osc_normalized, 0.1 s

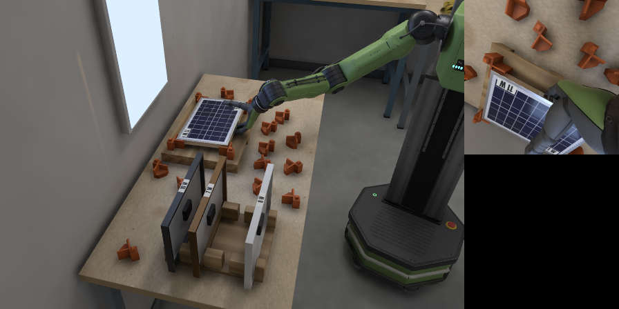R 510 -669 109, 19 -96 -22, -6 21 -98, 96, tips 15 -8 124, 21 107 123, 4 102 125, -13 104 122. Base. Camera 1554 43 972, -64 -43 -64, -56 83 0

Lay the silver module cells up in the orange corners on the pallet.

[-0.011, 0.027, -0.001, 0.025, 0.006, -0.010, -1.00, 0.000, 0.000, 0.000, 0.003, 0.014, -0.011, 0.000, 0.007, -0.006, 0.000, -0.011, 0.002, 0.000, 0.000, 0.000]
